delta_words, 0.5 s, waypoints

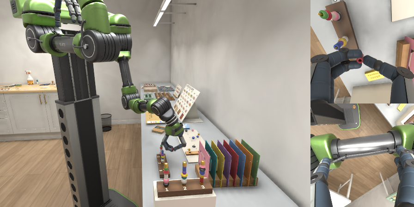R -338 -123 736, 0 100 0, 79 0 -61, 126, tips 0 -75 146, 12 74 147, -12 74 147. L 82 468 786, -5 100 1, 97 5 -25, 0, tips 0 9 130, 12 -9 131, -12 -7 131. Base. Camera 1437, 0 27 96, 100 1 0

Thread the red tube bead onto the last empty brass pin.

R left 1 L left 49 up 12 near 43 cw 1 close 1t500498499i500502499m500502500 B500500500
